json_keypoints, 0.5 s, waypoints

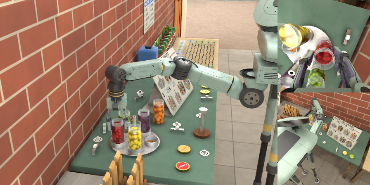R 813 280 110, 0 0 -100, 98 21 0, 56. Base. Camera 416 1539 848, 21 -89 -40, -97 -23 -1
{"arm": {"points": [813.1, 279.5, 230.1, 775.5, 271.9, 110.2, 850.4, 287.6, 110.1]}, "base": [0.0, 0.0, 0.000]}

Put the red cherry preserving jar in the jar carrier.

{"arm": {"points": [813.6, 279.6, 229.1, 770.0, 270.7, 109.4, 855.8, 288.8, 108.9]}, "base": [0.0, -0.2, 0.000]}
